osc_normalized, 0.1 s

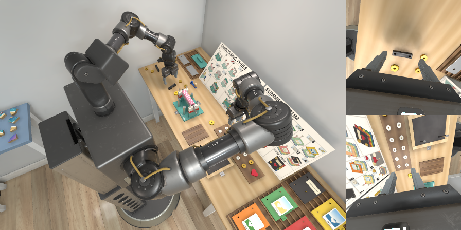R 570 -158 211, 0 0 -100, -99 12 0, 40. L 520 390 73, 0 0 -100, 99 11 0, 86. Base. Camera 68 -413 1027, 27 47 -84, 84 -54 -4

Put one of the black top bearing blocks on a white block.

[0.000, 0.000, 0.000, 0.000, 0.000, 0.000, 0.28, -0.003, 0.002, -0.003, 0.000, 0.000, 0.000, -0.56, 0.000, 0.000, 0.000]
